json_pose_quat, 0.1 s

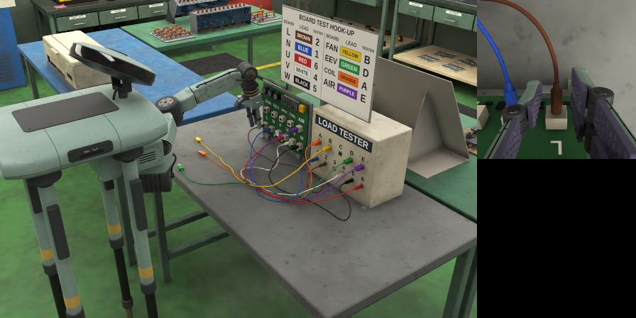R 826 268 946, 19 0 -98, 1 100 0, 28. Base. Camera -328 -1395 1900, 47 74 -49, 84 -54 -2
{"arm": {"position": [0.826, 0.268, 0.946], "rotation": [0.097, 0.005, 0.995, 0.001], "gripper": 0.028}, "base": [0.000, 0.000, 0.000]}

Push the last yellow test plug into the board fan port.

{"arm": {"position": [0.792, 0.274, 0.962], "rotation": [0.098, -0.056, 0.994, 0.003], "gripper": 0.030}}
